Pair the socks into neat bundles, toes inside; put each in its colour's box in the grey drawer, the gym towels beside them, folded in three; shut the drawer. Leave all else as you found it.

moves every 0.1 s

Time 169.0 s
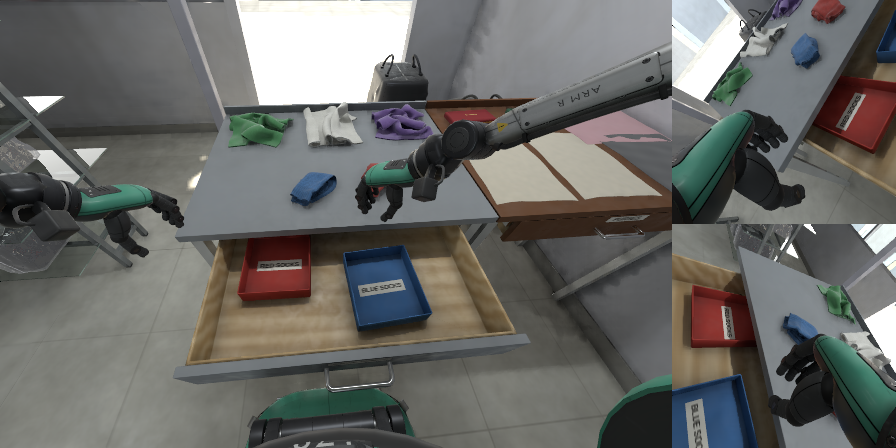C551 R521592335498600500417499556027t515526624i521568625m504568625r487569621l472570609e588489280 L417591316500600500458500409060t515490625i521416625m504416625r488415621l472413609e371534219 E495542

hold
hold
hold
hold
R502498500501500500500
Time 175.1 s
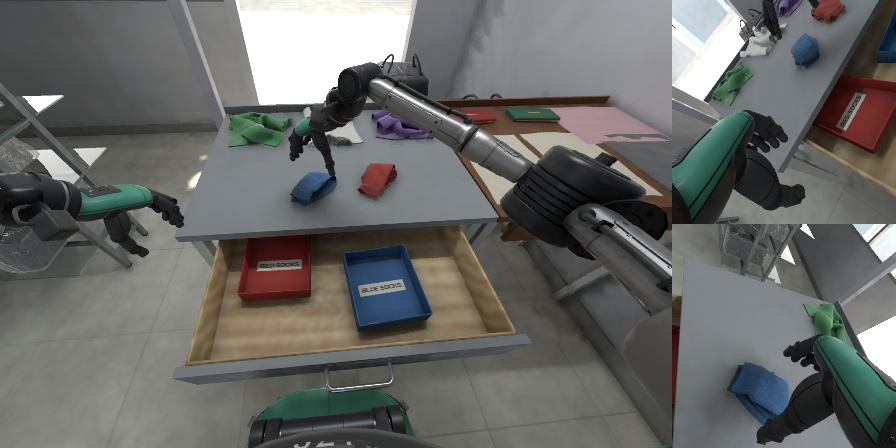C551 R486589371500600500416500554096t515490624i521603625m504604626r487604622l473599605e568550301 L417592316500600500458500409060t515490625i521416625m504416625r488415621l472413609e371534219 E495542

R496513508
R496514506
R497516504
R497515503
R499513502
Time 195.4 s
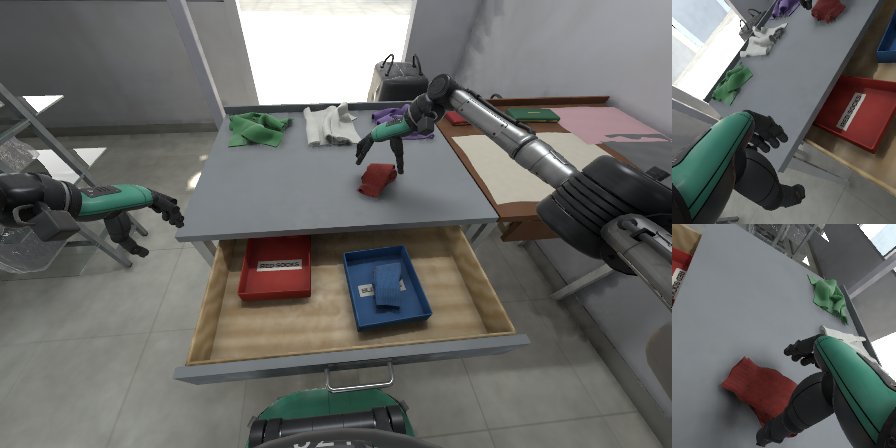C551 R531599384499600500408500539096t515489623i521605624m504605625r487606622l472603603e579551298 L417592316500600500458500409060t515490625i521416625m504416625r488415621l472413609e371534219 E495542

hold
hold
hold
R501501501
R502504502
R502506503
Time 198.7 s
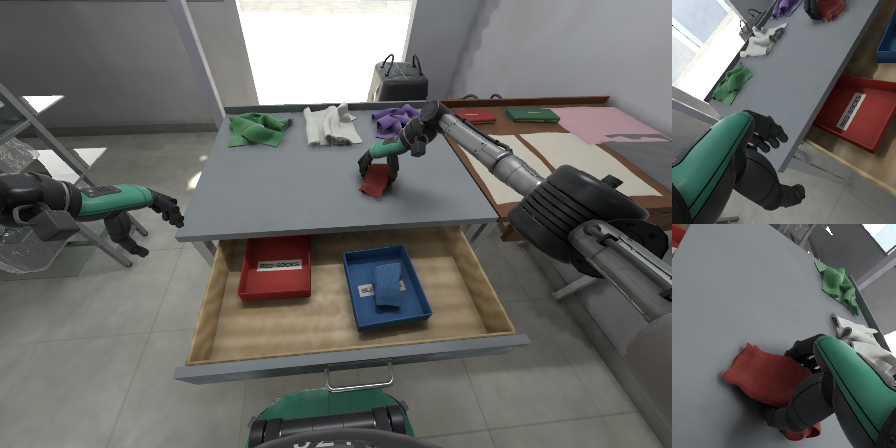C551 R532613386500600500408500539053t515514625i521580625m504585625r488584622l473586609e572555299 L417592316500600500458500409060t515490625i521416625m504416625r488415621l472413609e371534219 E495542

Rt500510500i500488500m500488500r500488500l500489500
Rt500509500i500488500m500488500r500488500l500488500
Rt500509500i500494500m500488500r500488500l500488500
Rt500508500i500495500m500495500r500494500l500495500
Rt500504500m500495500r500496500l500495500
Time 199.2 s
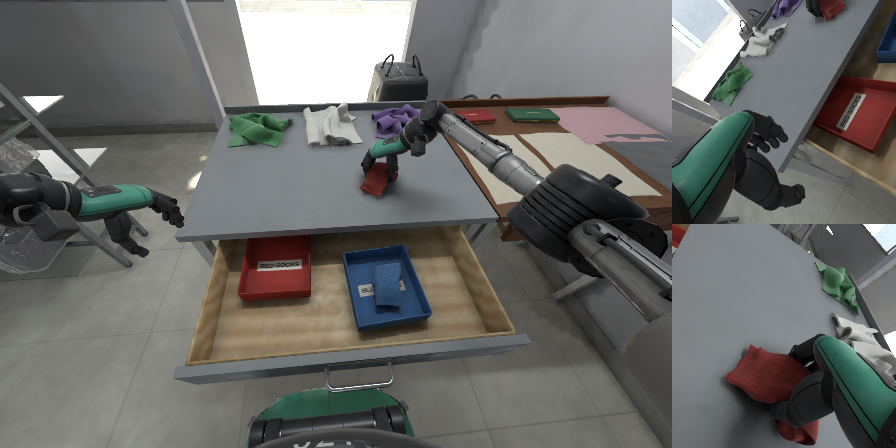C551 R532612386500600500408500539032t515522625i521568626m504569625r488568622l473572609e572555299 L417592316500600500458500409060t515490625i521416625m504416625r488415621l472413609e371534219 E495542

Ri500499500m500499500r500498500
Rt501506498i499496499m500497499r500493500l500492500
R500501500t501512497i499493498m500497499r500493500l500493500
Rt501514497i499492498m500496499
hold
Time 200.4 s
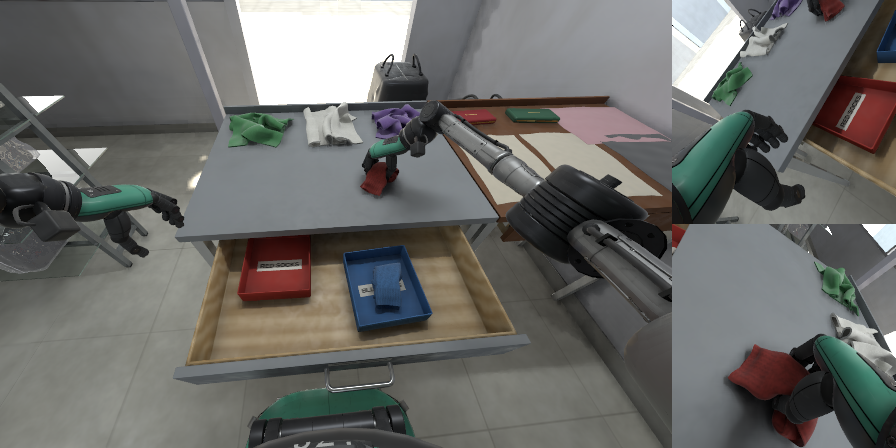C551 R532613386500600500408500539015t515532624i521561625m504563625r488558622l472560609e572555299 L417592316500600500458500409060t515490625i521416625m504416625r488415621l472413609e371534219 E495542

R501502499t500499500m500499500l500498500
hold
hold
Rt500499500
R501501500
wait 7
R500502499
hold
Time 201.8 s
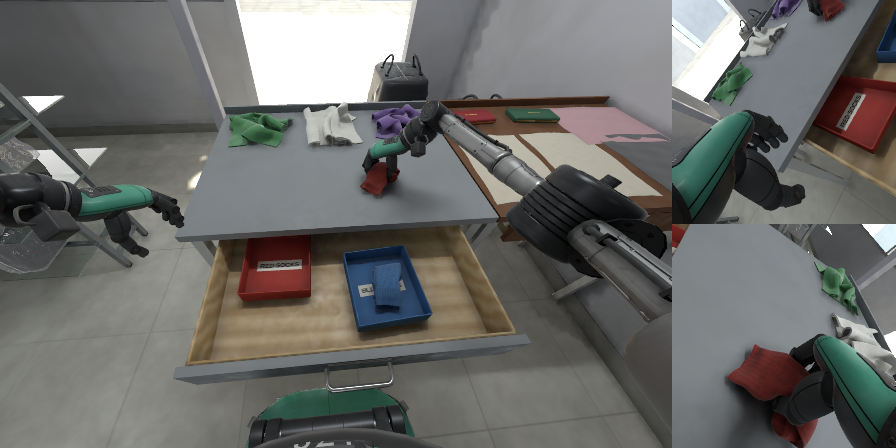C551 R532613386500600500408500539017t515530624i521561625m504563625r488557622l472559609e572555299 L417592316500600500458500409060t515490625i521416625m504416625r488415621l472413609e371534219 E495542

hold
R501501500
hold
hold
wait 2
R500500499
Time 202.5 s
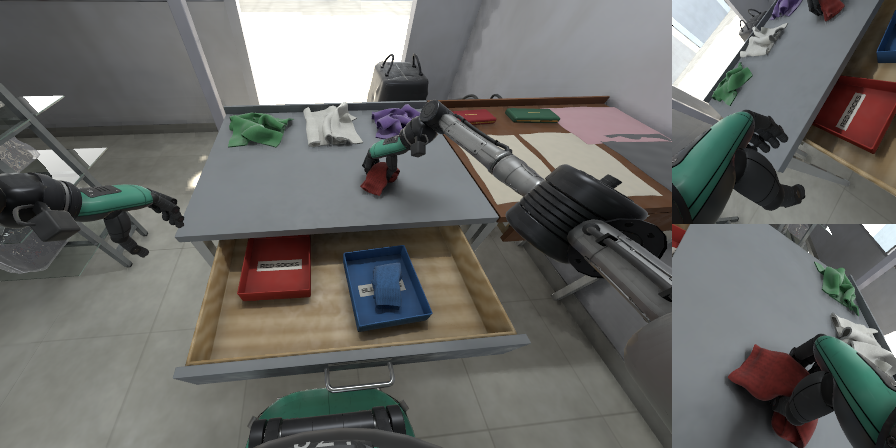C551 R532613386500600500408500539017t515530624i521561625m504563625r488557622l472559609e572555299 L417592316500600500458500409060t515490625i521416625m504416625r488415621l472413609e371534219 E495542

R500498499
R500495500
R500492500
R500491500
R500490500
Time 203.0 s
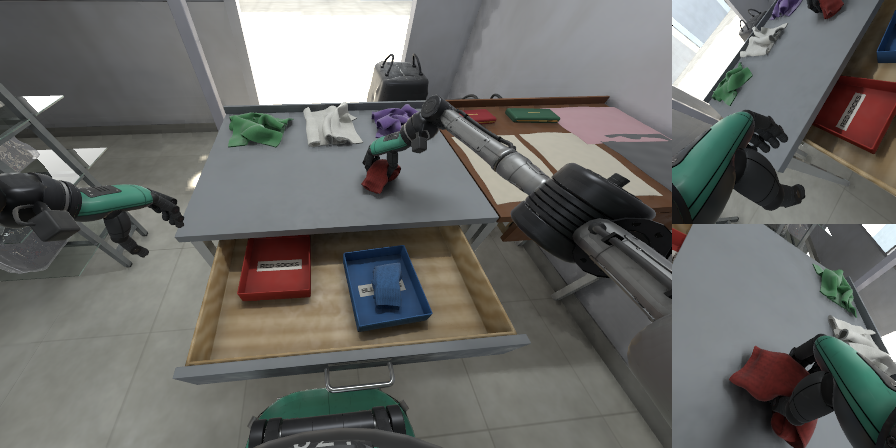C551 R532610386500600500408500539017t515530624i521561625m504563625r488557622l472559609e573554299 L417592316500600500458500409060t515490625i521416625m504416625r488415621l472413609e371534219 E495542

R500490500
R501490500
R501490500
R500489500
R499489500
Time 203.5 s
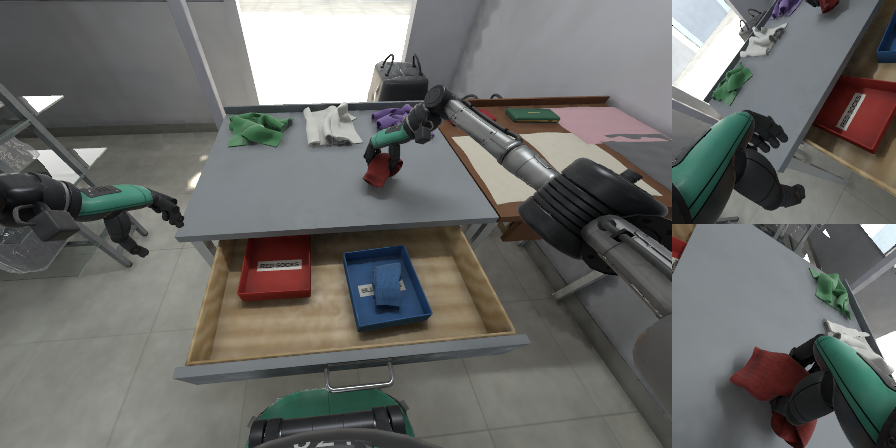C551 R532604386500600500408500539017t515530624i521561625m504563625r488557622l472559609e574553299 L417592316500600500458500409060t515490625i521416625m504416625r488415621l472413609e371534219 E495542

R499490500
R500491499
R501492499
R501494500
R500496500
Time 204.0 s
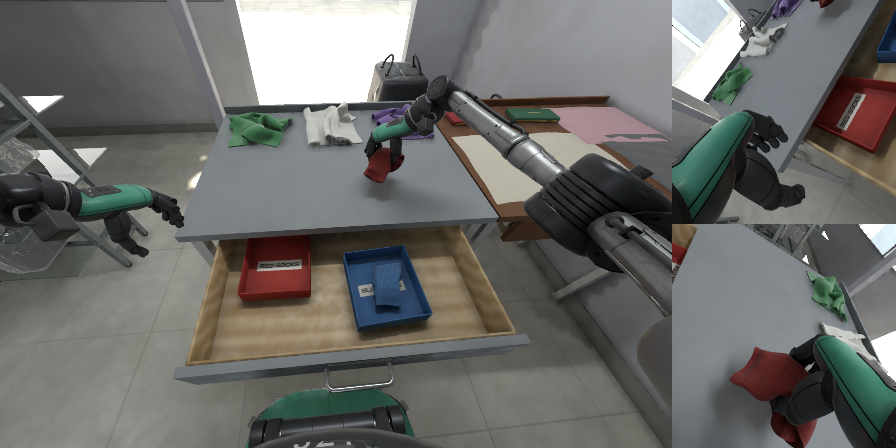C551 R532600386500600500408500539017t515530624i521561625m504563625r488557622l472559609e575551299 L417592316500600500458500409060t515490625i521416625m504416625r488415621l472413609e371534219 E495542

hold
hold
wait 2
R497499497500502500500
R494499492500503500500
R490499487500505500500
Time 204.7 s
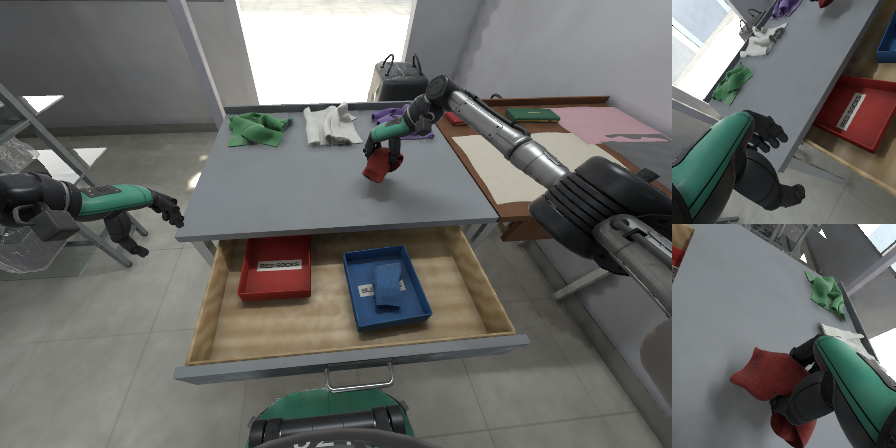C551 R530600385500600500409500541017t515530624i521561625m504563625r488557622l472559609e578552298 L417592316500600500458500409060t515490625i521416625m504416625r488415621l472413609e371534219 E495542

R487499483500506500500
R484498479500508500500
R482498476500509500500e521501490
R480498475500509500500
R480498476499509500500
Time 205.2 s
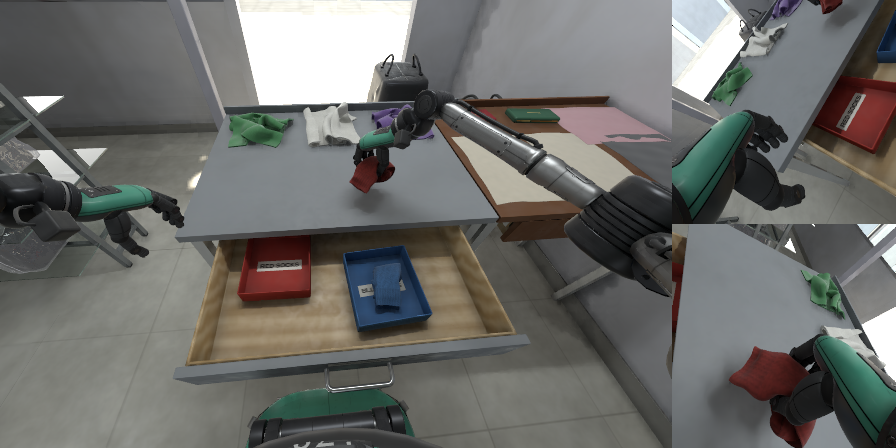C551 R522599374500600501416500554017t515530624i521561625m504563625r488557622l472559609e589554292 L417592316500600500458500409060t515490625i521416625m504416625r488415621l472413609e371534219 E495542

R480499476499509500500
R479499476500509500500
R479499476500509500500
R479498477499509500500
R479499477499509500500
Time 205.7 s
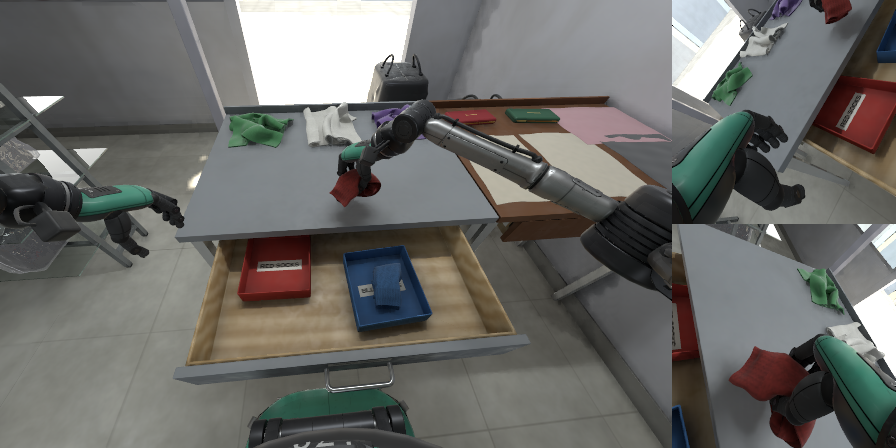C551 R510599361501600500426500567017t515530624i521561625m504563625r488557622l472559609e592555290 L417592316500600500458500409060t515490625i521416625m504416625r488415621l472413609e371534219 E495542

R479500477500509500500
R479500477500509500500
R479500478500509500500
R478500478500510500500
R478499478500510500500
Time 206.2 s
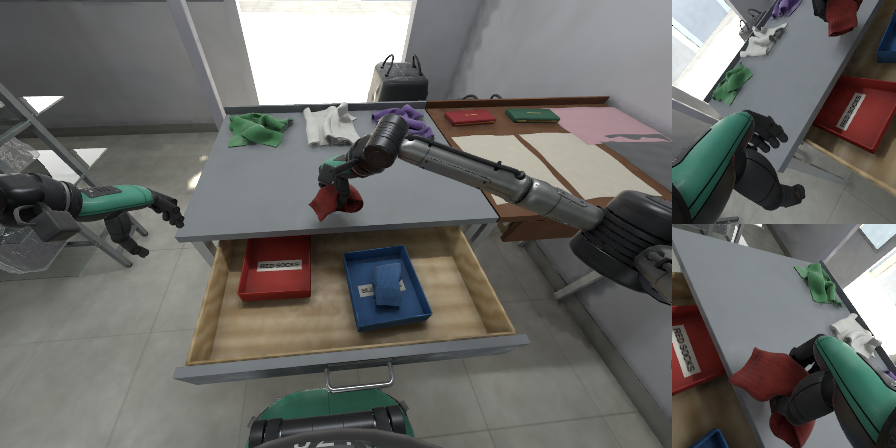C551 R499599349500600500439500579017t515530624i521561625m504563625r488557622l472559609e590557291 L417592316500600500458500409060t515490625i521416625m504416625r488415621l472413609e371534219 E495542

R478500478500510500500e487503506
R478501477499510500500
R478500478500510499500
R477501478500509499500
R477502478500509500500
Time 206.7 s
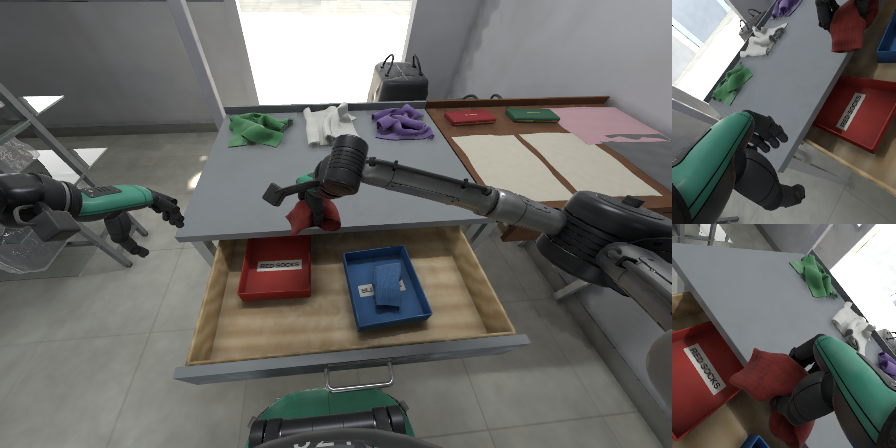C551 R487599337500600500454500589017t515530624i521561625m504563625r488557622l473559609e581560294 L417592316500600500458500409060t515490625i521416625m504416625r488415621l472413609e371534219 E495542

R478502479500510500500
R478502480500510500500
R477503480500511499500
R479503482500511499500
R481504484500511500500e473504503
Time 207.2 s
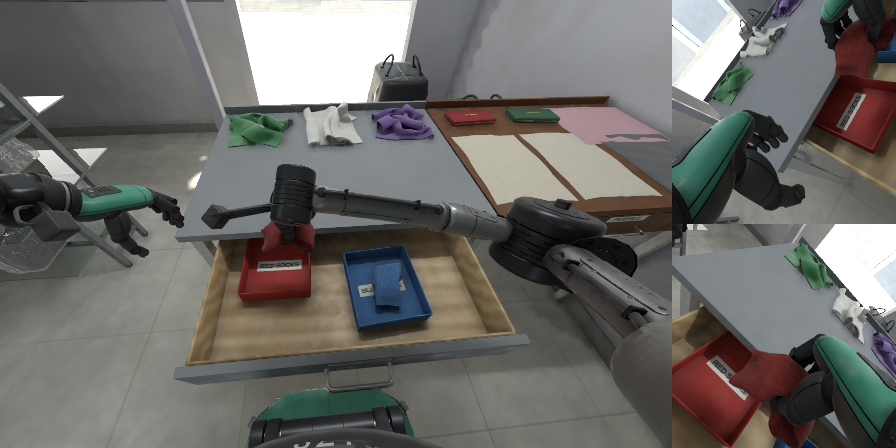C551 R475601327501600500472500596017t515530624i521561625m504563625r488557622l473559609e567565296 L417592316500600500458500409060t515490625i521416625m504416625r488415621l472413609e371534219 E495542

R482508487500510500500e475504502
R483513489500509500500
R486521491500507500500
R489526494500505500500
R493529496500504500500
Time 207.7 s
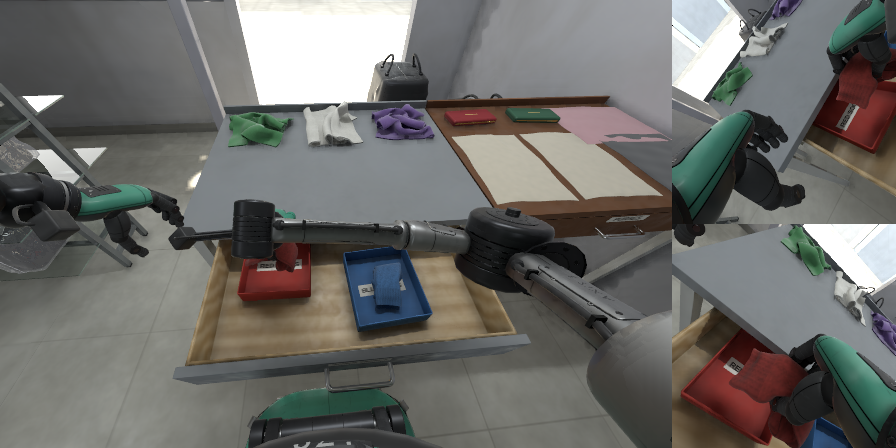C551 R467610321500600500487500599017t515530624i521561625m504563625r488557622l473559609e556569295 L417592316500600500458500409060t515490625i521416625m504416625r488415621l472413609e371534219 E495542

R495529497500504500500
R498527498500503500500
R500522499e499505496
R500516499
R500510500
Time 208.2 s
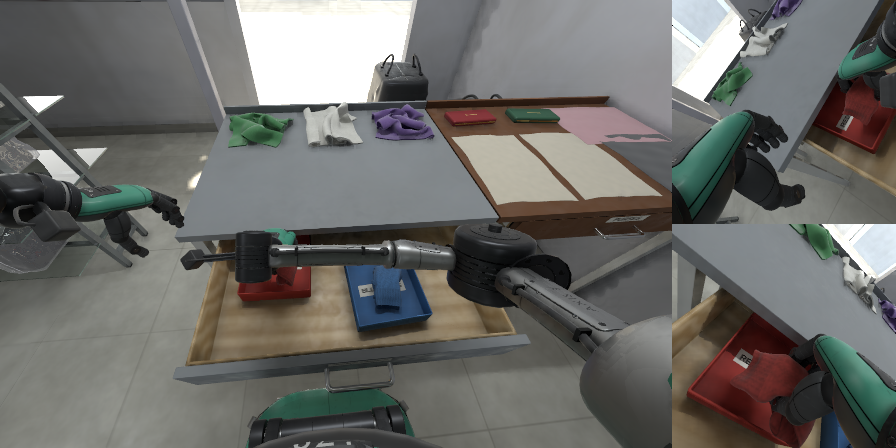C551 R466623321500600500491500600017t515530624i521561625m504563625r488557622l473559609e554573292 L417592316500600500458500409060t515490625i521416625m504416625r488415621l472413609e371534219 E495542

R500506500
hold
hold
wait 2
R500500500501500500500
R500500502502500500500
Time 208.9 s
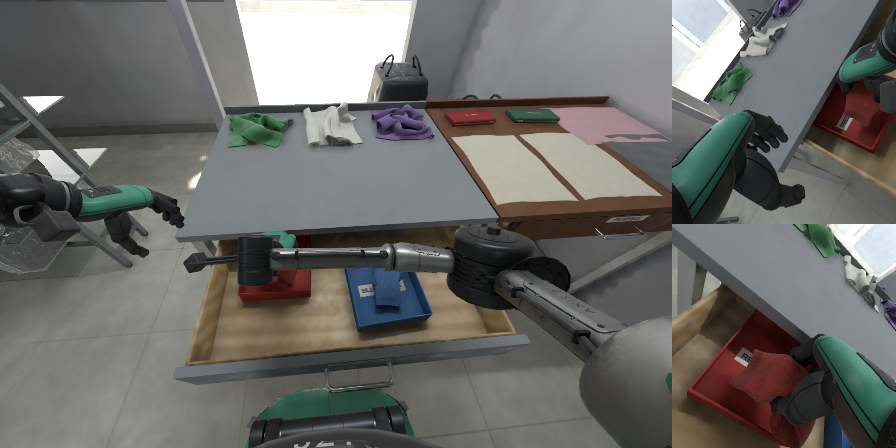C551 R466625321500600500491500600017t515530624i521561625m504563625r488557622l473559609e554574292 L417592316500600500458500409060t515490625i521416625m504416625r488415621l472413609e371534219 E495542

R499501503503500500500
R498502504505500501500
R498503503505500501500
R499503503505500501500
R499503503505500501500
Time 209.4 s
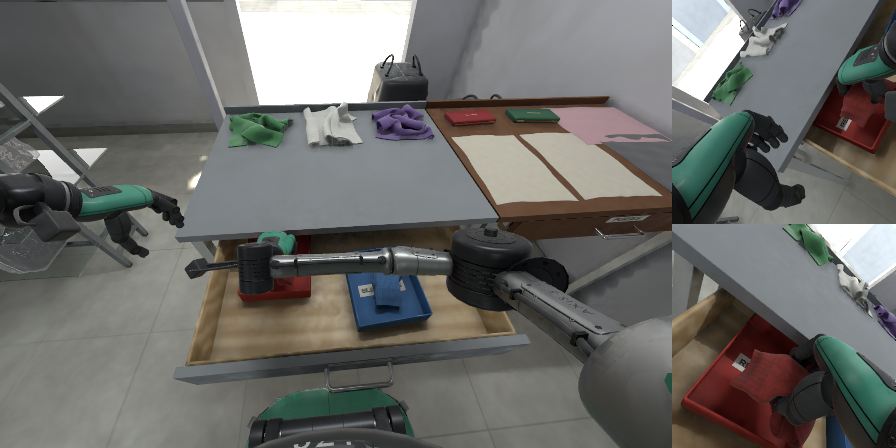C551 R465626323499600508491492599017t515530624i521561625m504563625r488557622l473559609e553575291 L417592316500600500458500409060t515490625i521416625m504416625r488415621l472413609e371534219 E495542

R499504503505500500500
R499505503505500500500
R499505503
R500505502
R500505502501500501500
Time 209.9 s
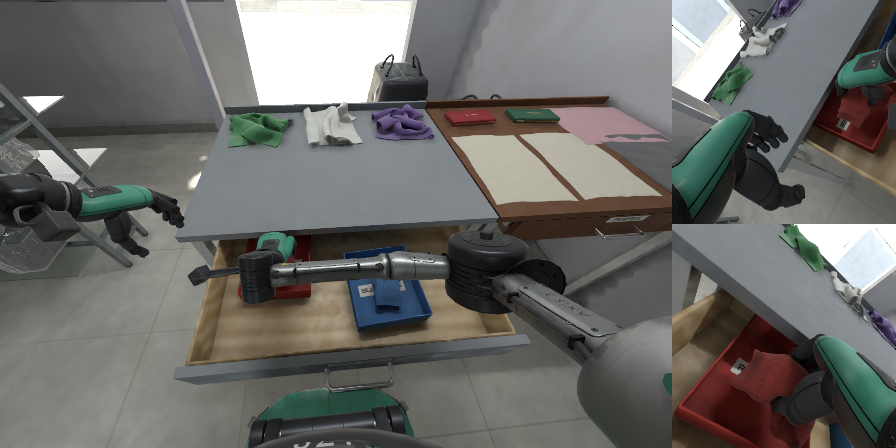C551 R464628325499599514491486599017t515530624i521561625m504563625r488557622l473559609e552575291 L417592316500600500458500409060t515490625i521416625m504416625r488415621l472413609e371534219 E495542

R499505502
R499505501
R500505501
R500505501
R500505501501500500500
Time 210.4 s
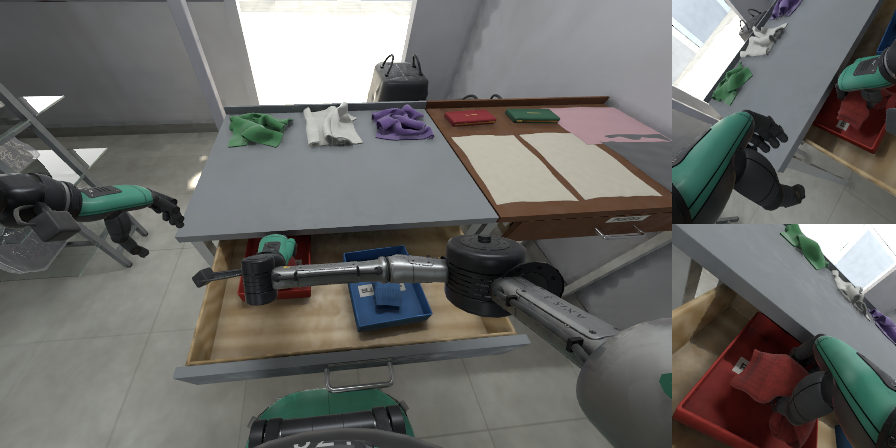C551 R464631326498599515491485599017t515530624i521561625m504563625r488557622l473559609e552576290 L417592316500600500458500409060t515490625i521416625m504416625r488415621l472413609e371534219 E495542

R499505500
R500505500
R500506500e499499501
R500506500
R500505500
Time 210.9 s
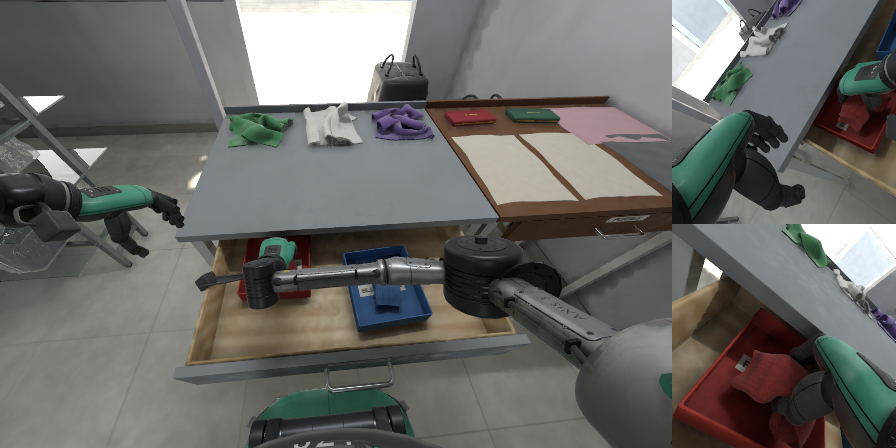C551 R464634326498599516491484598017t515530624i521561625m504563625r488557622l473559609e552577290 L417592316500600500458500409060t515490625i521416625m504416625r488415621l472413609e371534219 E495542

R500505500
R500505500
R500505500
R500505500
R500506500
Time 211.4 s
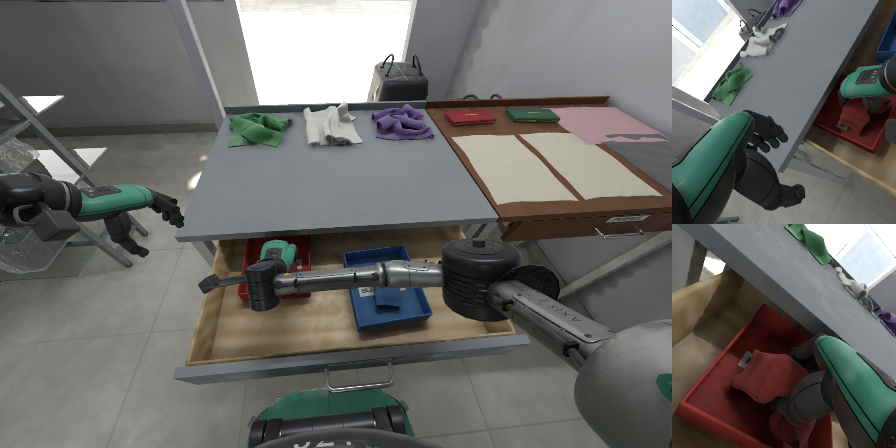C551 R464637326498599516491484598017t515530624i521561625m504563625r488557622l473559609e551578289 L417592316500600500458500409060t515490625i521416625m504416625r488415621l472413609e371534219 E495542

R500505500
R500503500
R500501500
hold
hold
R500500500t500498501i500502501m500502501r500502500l500502500
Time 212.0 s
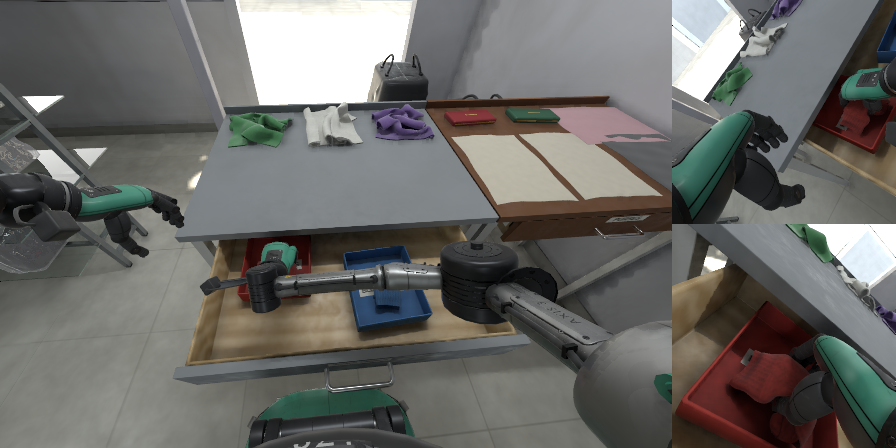C551 R464639326498599516491484598017t515530624i521561625m504563625r488557622l473559609e551578288 L417592316500600500458500409060t515490625i521416625m504416625r488415621l472413609e371534219 E495542

Rt500487502i500513502m499513502r499514502l499512502
Rt500473502i500529502m500527502r500527502l497527501
Rt500469500i500533499m500531500r500532501l499531498
Rr501528498l501522496
Rm500512498r500517497l502512496
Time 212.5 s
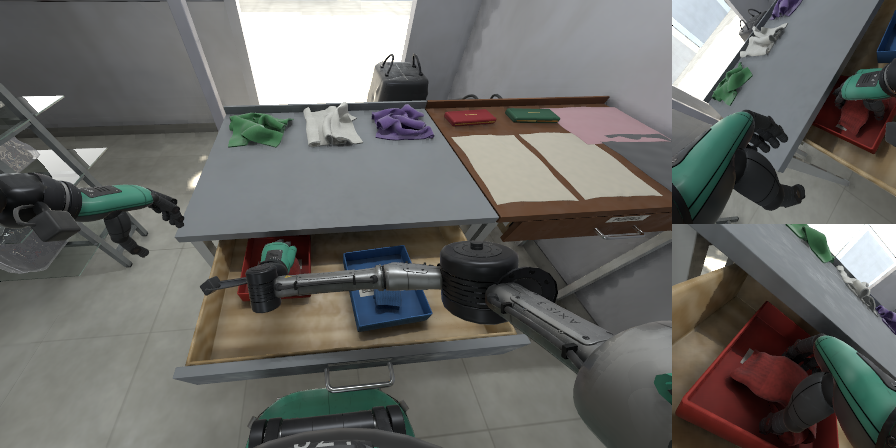C551 R464639326498599516491484598084t515497625i521596626m504595626r488594623l471592608e551578288 L417592316500600500458500409060t515490625i521416625m504416625r488415621l472413609e371534219 E495542

Rt500496499r500508498l501508496
hold
hold
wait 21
R501495497
R501490494
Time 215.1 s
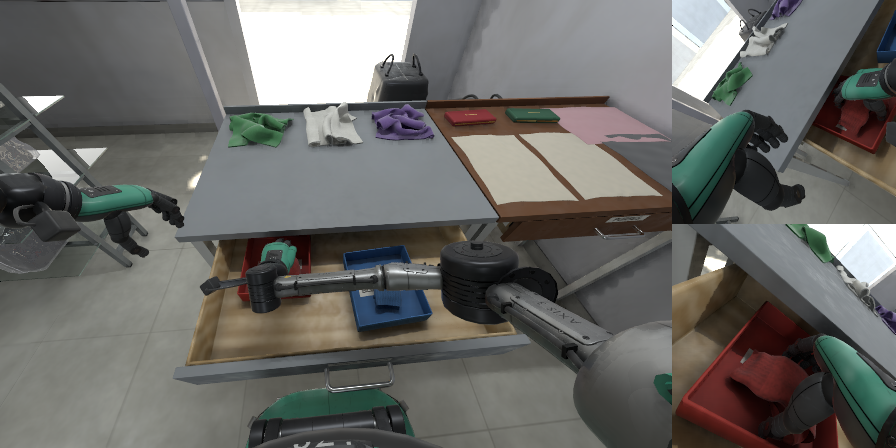C551 R464639326498599516491484598088t515495624i521598625m504599625r487599622l473596607e551578288 L417592316500600500458500409060t515490625i521416625m504416625r488415621l472413609e371534219 E495542

R501484491
R501480487
R502475485500499499500e505493506
R504471485500497499500e508491507
R508470486500496500500e512491507
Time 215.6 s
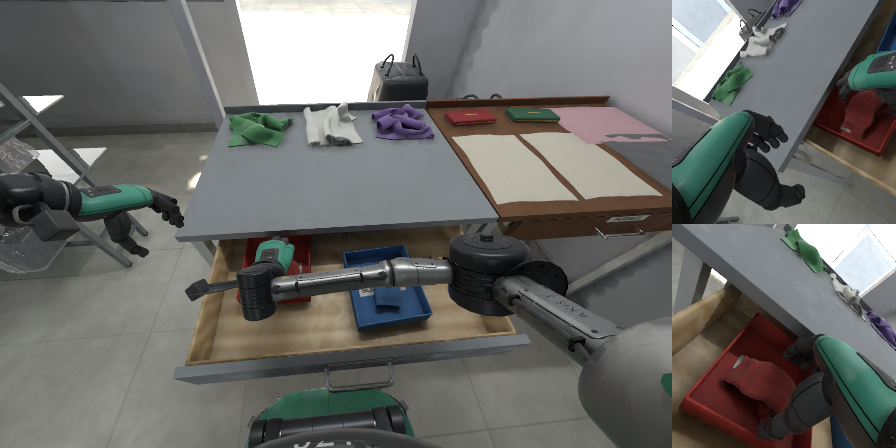C551 R465627319498599516489484598088t515495624i521598625m504599625r487599622l473596607e554576291 L417592316500600500458500409060t515490625i521416625m504416625r488415621l472413609e371534219 E495542

R511470488500496500500e515491506
R516472494499495499500e520489506
R520474499498495499500e525488505
R525478502498496499500e529488504
R528480505498496500500e532488502
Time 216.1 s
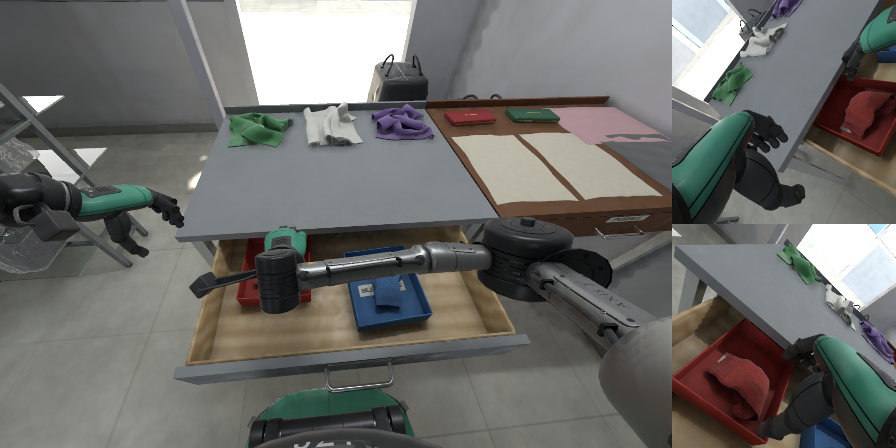C551 R474612316497599515481485597088t515495624i521598625m504599625r487599622l473596607e566570293 L417592316500600500458500409060t515490625i521416625m504416625r488415621l472413609e371534219 E495542

R530483506498496500500e534488499
R530485507498497499500e534487496
R531487507498497499500e534486494
R531488508498497499500
R532489508498497499500
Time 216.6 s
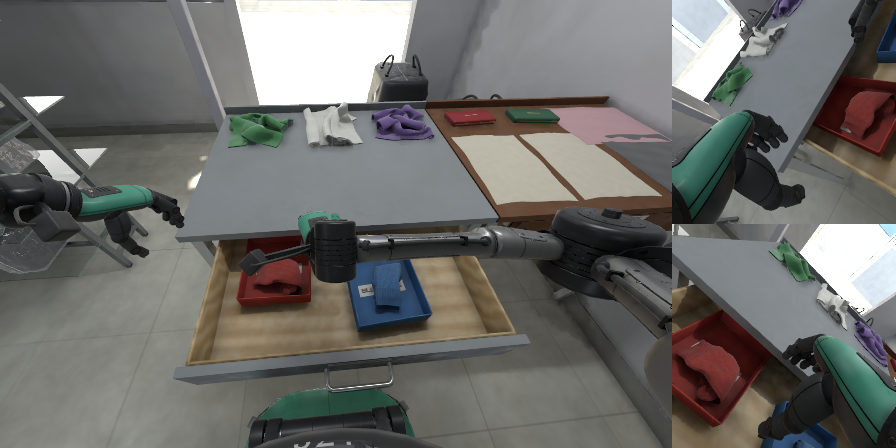C551 R490605320498599511475489596088t515495624i521598625m504599625r487599622l473596607e584563291 L417592316500600500458500409060t515490625i521416625m504416625r488415621l472413609e371534219 E495542

R532489508498497500500
R532491508498496500500
R533492508498496499500
R533492508498497499500
R532492508498498499500e529481482
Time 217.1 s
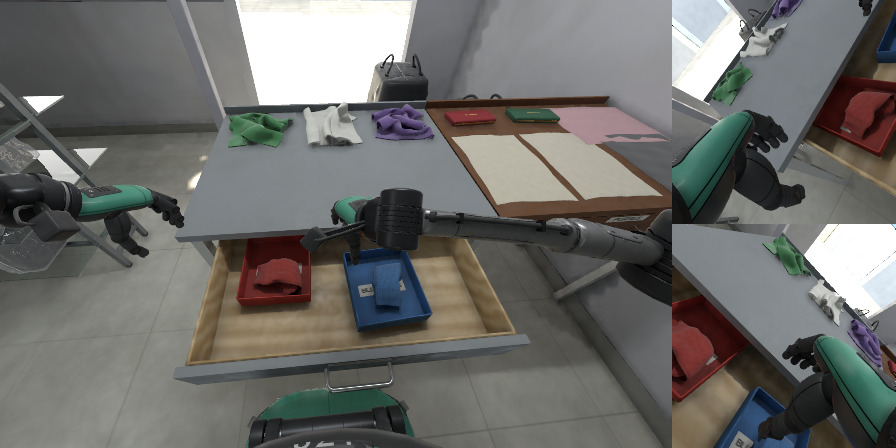C551 R508600324498600508468492595088t515495624i521598625m504599625r487599622l473596607e602556282 L417592316500600500458500409060t515490625i521416625m504416625r488415621l472413609e371534219 E495542

R532492509498498500500
R532492509498497500500
R533493509498497499500
R533493510499497499500
R533494510499497499500
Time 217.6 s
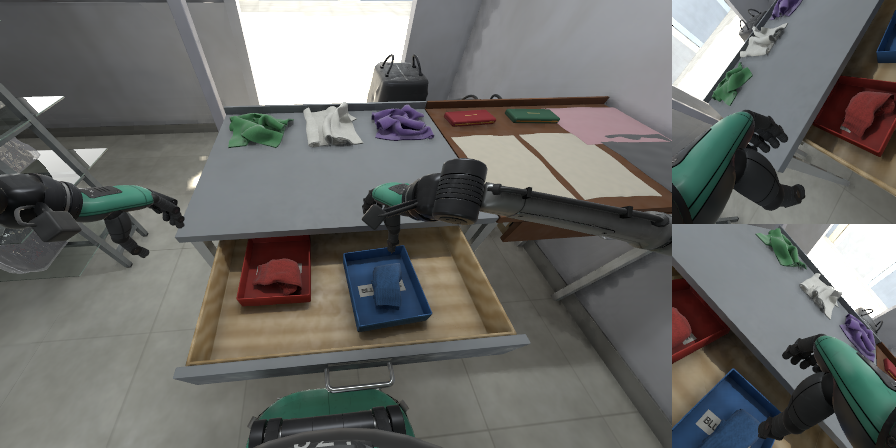C551 R525596328499600504463495593088t515495624i521598625m504599625r487599622l473596607e615547271 L417592316500600500458500409060t515490625i521416625m504416625r488415621l472413609e371534219 E495542

R533495510498497499500
R532496510498498500500
R532497510498498500500
R529498509499498499500
R524498508499498499500
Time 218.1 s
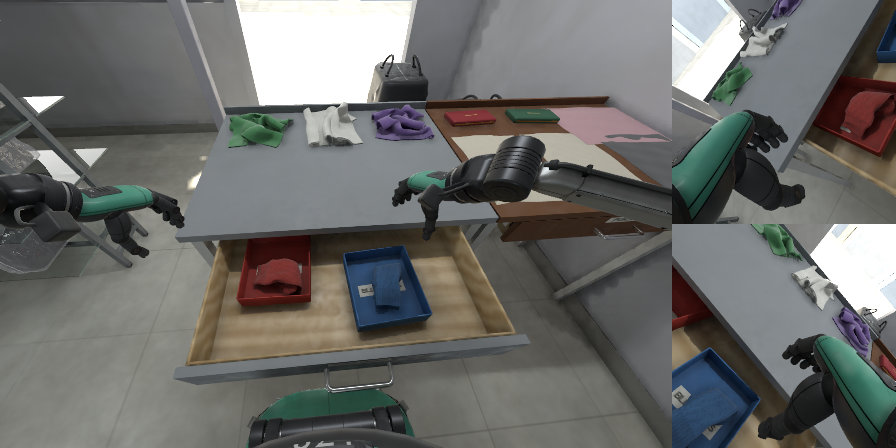C551 R542594334500600502459498591088t515495624i521598625m504599625r487599622l473596607e621541260 L417592316500600500458500409060t515490625i521416625m504416625r488415621l472413609e371534219 E495542

R517499505
R512499504499499500500
R506500502
hold
hold
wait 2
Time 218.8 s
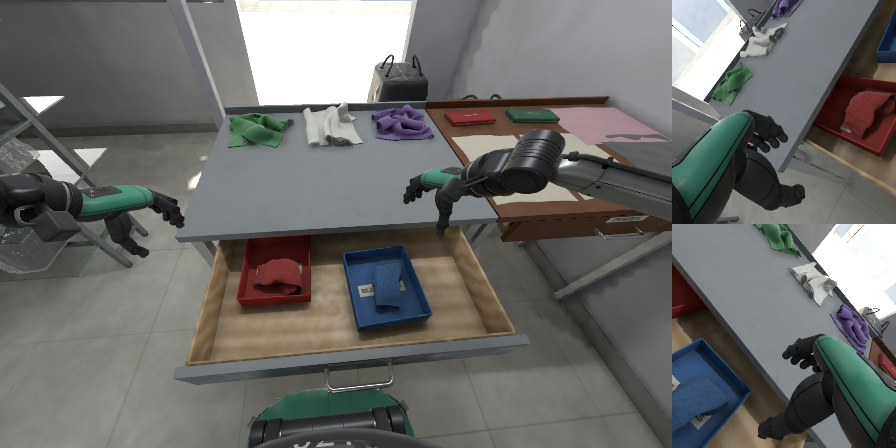C551 R548594335500600500458500591088t515495624i521598625m504599625r487599622l473596607e623540258 L417592316500600500458500409060t515490625i521416625m504416625r488415621l472413609e371534219 E495542

Re500505499
hold
Ri500499500l499500500e500509498
R503500498t500506500i500493500m500494500r500494500l500493502
R507502493501499501500t500512500i500488500m500488500r500488500l500488502
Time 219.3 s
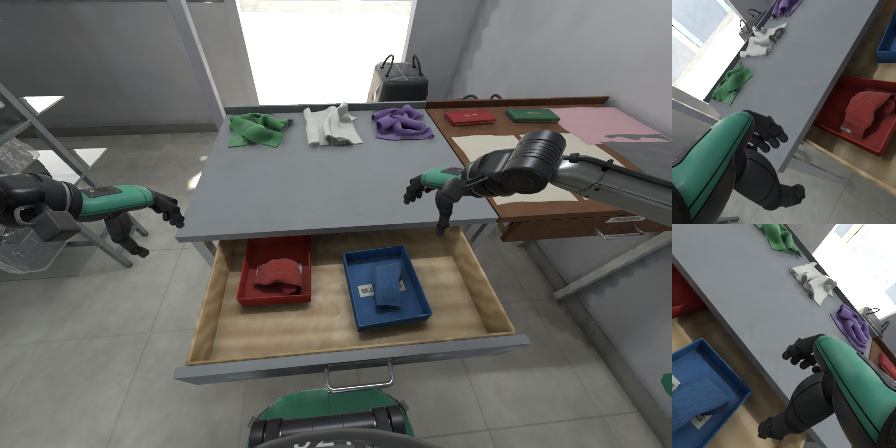C551 R548594335500600500458500591085t515496624i521596625m504598625r487598622l473592608e623543256 L417592316500600500458500409060t515490625i521416625m504416625r488415621l472413609e371534219 E495542

R513501488503499501500t500512500i500488500m500488500r500488500l500487501
R519502483503499502500t500511500i500488500m500488500r500488500l499491500
R523504478503498502500t500511500i500488500m500488500r500488500l499491499
R526505474504497503500t500510500i500488500m500488500r500488500l500489500
R527506472505497503500t500510500i500488500m500488500r500488500l500489500
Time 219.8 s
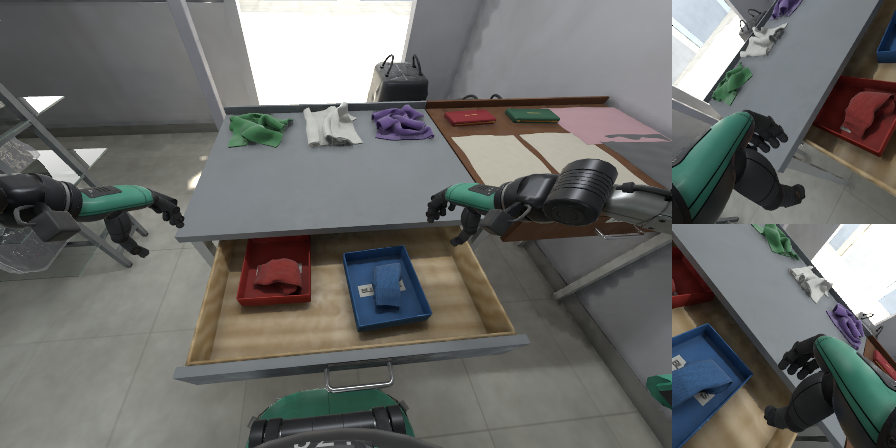C551 R558596326497600507454493589047t515515625i521576625m504578625r487577622l472574609e627531240 L417592316500600500458500409060t515490625i521416625m504416625r488415621l472413609e371534219 E495542

R526507470505497503500t500510500i500488500m500488500r500488500l500488500
R525507469504497503500t500510500i500488500m500488500r500488500l500495500
R524508469504497503500t500511500i500490500m500488500r500489500l500494500
R523509469504497503500t500511500i500494500m500494500r500494500
R522509468505498503500t500502500i500499500m500499500r500496500
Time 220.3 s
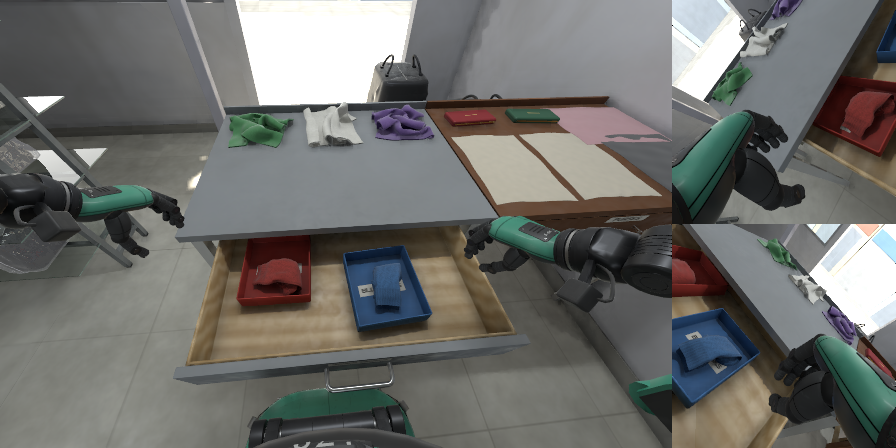C551 R572600309491598515450482585015t515530625i521560626m504560626r487561622l472562609e624511221 L417592316500600500458500409060t515490625i521416625m504416625r488415621l472413609e371534219 E495542

R521509467505498503500t500505498i499496499m500498499e480453502
R518509466505497503500t500503500i500499500m500498500e482460509
R515510465505497504500t500504499i500498499m500498499
R515510465506498505500t500506498i500498499m500499499
R514510463507498505500t500501500i500501500m500499500e496494503
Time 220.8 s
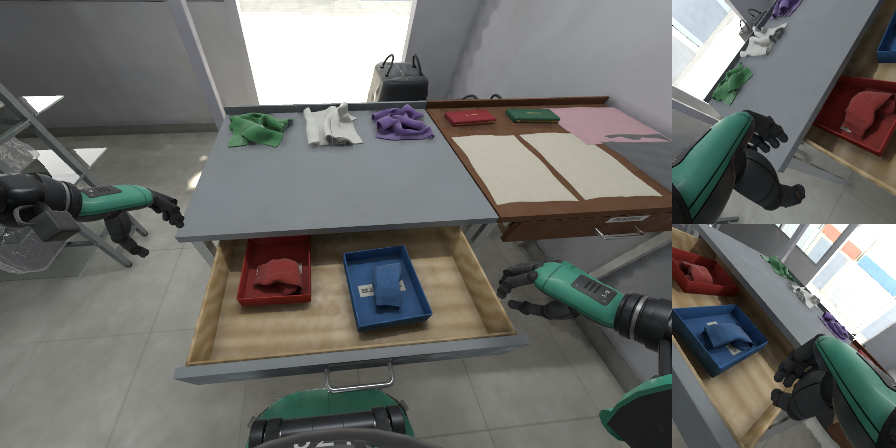C551 R581605291484595525448470580007t515536623i521557625m504558625r487559622l472561609e617495221 L417592316500600500458500409060t515490625i521416625m504416625r488415621l472413609e371534219 E495542

R512509463507498505500t500501500i500500501e499498505
R511509463507499505500t500504500i500498500m500499500
R510509462507499505500t501509497i500495498m500498499
R509511462507499506500t500498501i500501500m500501500
R508513463508499506500
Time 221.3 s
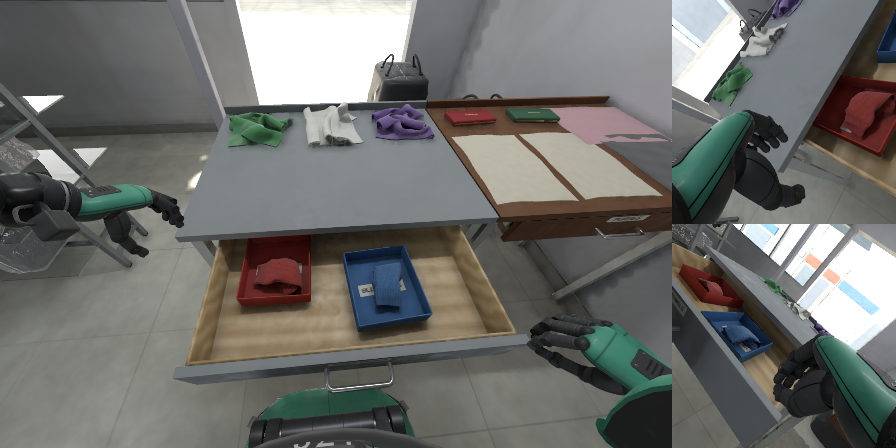C551 R587609271475589538450454574000t516542622i521555624m504557624r487559622l472561609e618497223 L417592316500600500458500409060t515490625i521416625m504416625r488415621l472413609e371534219 E495542

R506519469509498506500
R504526478509498506500
R502533488506499505500
R500538495503500503500
R498537499502500502500
